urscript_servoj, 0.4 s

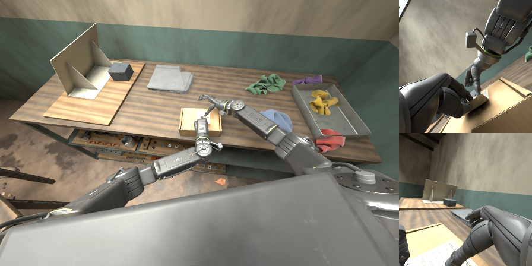R joints 33 31 -47 68 121 -24 -46, 605 -109 905, 14 69 -70, 87 25 43, 81, tips 15 -9 104, 18 89 104, 4 89 105, -11 90 103, -24 88 86. L joints 29 6 -81 83 -53 -68 98, 502 -98 904, 68 -13 -72, -72 3 -69, 0, tips 12 -32 104, 20 -43 105, 5 -45 105, -9 -36 47, -18 -35 43. Torso joints 827. Base. Head -9 60. Camera 118 -12 1480, 49 -8 -87, -16 -99 0
servoj([0.5747, 0.5497, -0.8249, 1.1815, 2.1189, -0.4241, -0.8017]) # right
rq_move(0) # right
set_thumb([0.015, -0.009, 0.104]) # right
set_index([0.018, 0.089, 0.104]) # right
set_middle([0.004, 0.089, 0.105]) # right
set_ring([-0.011, 0.090, 0.103]) # right
set_little([-0.024, 0.088, 0.086]) # right
servoj([0.5148, 0.1076, -1.4060, 1.4534, -0.9197, -1.1830, 1.7042]) # left
rq_move(255) # left
set_thumb([0.012, -0.032, 0.104]) # left
set_index([0.020, -0.043, 0.105]) # left
set_middle([0.005, -0.045, 0.105]) # left
set_ring([-0.009, -0.036, 0.047]) # left
set_little([-0.018, -0.035, 0.043]) # left
set_torso([0.827])
set_base([0.000, 0.000, 0.0000])
set_head([-0.1610, 1.0487])

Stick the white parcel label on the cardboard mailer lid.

servoj([0.5542, 0.5327, -0.7989, 1.1707, 2.1289, -0.4284, -0.8446]) # right
set_thumb([0.005, -0.014, 0.100]) # right
servoj([0.5165, 0.1063, -1.4047, 1.4502, -0.9178, -1.1808, 1.7040]) # left
rq_move(171) # left
set_thumb([0.012, -0.016, 0.104]) # left
set_index([0.020, -0.059, 0.105]) # left
set_middle([0.005, -0.059, 0.105]) # left
set_ring([-0.009, -0.033, 0.050]) # left
set_little([-0.018, -0.034, 0.045]) # left
set_head([-0.1580, 1.0479])
